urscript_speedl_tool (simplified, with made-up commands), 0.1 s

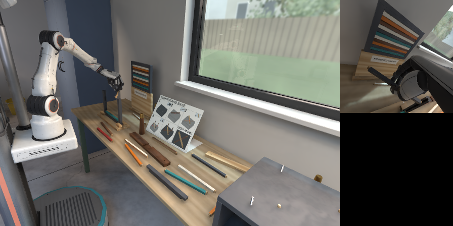R -422 438 1546, 18 98 12, 98 -19 9, 8, tips 21 53 176, 34 82 177, 9 82 177, -14 61 80, -31 59 72. Base. Camera 1461, 2 38 93, 100 -5 0

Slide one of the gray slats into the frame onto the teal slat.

speedl(in_tool([-0.036, -0.026, -0.046, -0.07, -0.05, -0.80]), a=5)
rq_move(255)
set_thumb([0.000, 0.000, 0.000])
set_index([0.000, 0.000, 0.000])
set_middle([0.000, 0.000, 0.000])
set_ring([0.000, 0.000, 0.000])
set_little([0.000, 0.000, 0.000])
set_base([0.000, 0.000, 0.00])
